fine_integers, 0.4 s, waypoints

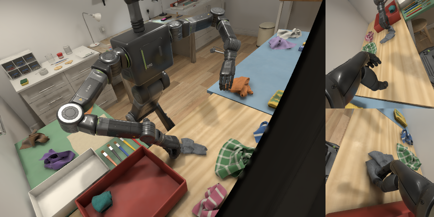R 358 -230 844, -5 -11 -99, 40 91 -12, 1, tips 16 42 122, 20 58 125, 4 58 125, -13 53 122, -28 55 109. L 346 244 969, 3 -7 -100, -37 92 -7, 62, tips 15 -8 124, 21 -85 125, 4 -85 125, -13 -86 122, -28 -88 110. Base. Camera 843 -561 1619, -63 44 -64, 68 72 -17
35834,-23034,84396,-6448,-30435,1762,82,1636,4175,12248,2040,5759,12513,424,5755,12499,-1268,5261,12168,-2800,5531,10876,34631,24378,96882,-5973,30695,-1107,6173,1510,-824,12423,2103,-8487,12530,390,-8506,12537,-1271,-8613,12187,-2799,-8768,10967,0,0,0

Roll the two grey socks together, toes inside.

33990,-23970,83336,-7943,-30006,2027,0,1660,4925,11948,2025,5110,12266,432,5547,12384,-1269,5407,12168,-2791,5575,10878,34632,24383,96881,-5974,30696,-1112,6207,1522,-801,12421,2099,-8505,12530,394,-8524,12540,-1268,-8632,12188,-2790,-8766,10968,-10,3,-2
